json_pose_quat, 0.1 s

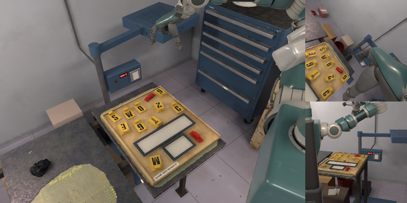R 520 -351 387, 0 0 -100, 100 0 0, 96, tips 15 -12 123, 24 105 124, 6 106 125, -10 40 66, -21 39 60. Camera 172 328 808, 38 -62 -69, -87 -50 -4
{"arm": {"position": [0.520, -0.351, 0.387], "rotation": [0.001, -0.707, -0.707, 0.000], "gripper": 0.096, "thumb": [0.015, -0.012, 0.123], "index": [0.024, 0.105, 0.124], "middle": [0.006, 0.106, 0.125], "ring": [-0.010, 0.040, 0.066], "little": [-0.021, 0.039, 0.060]}}

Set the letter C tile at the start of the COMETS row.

{"arm": {"position": [0.512, -0.369, 0.377], "rotation": [-0.002, -0.720, -0.694, 0.002], "middle": [0.005, 0.106, 0.125], "ring": [-0.010, 0.040, 0.067]}}
